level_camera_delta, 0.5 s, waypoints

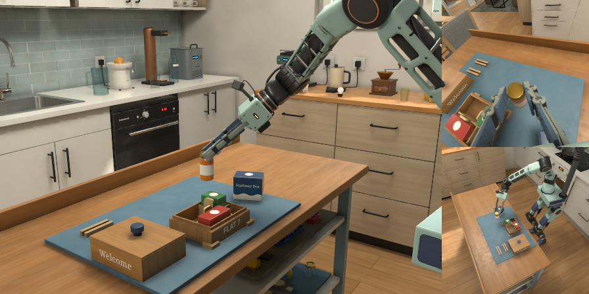R -28 334 1156, -75 67 -1, -1 0 100, 35. Base. Camera 497, 0 27 96, 100 1 0

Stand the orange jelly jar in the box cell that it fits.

R558493382500486499495 B500500500
